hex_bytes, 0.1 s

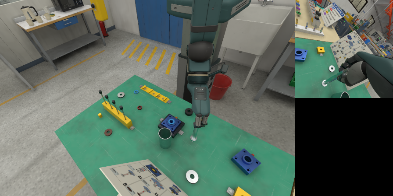R 133 428 279, 0 100 -1, -16 -1 -99, 7, tips 15 36 124, 24 59 125, 6 57 125. Base. Camera 645, -8 72 69, 99 11 0

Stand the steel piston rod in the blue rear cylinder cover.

7267197FC8097FE87FFFF800800800800800800800800800800800800
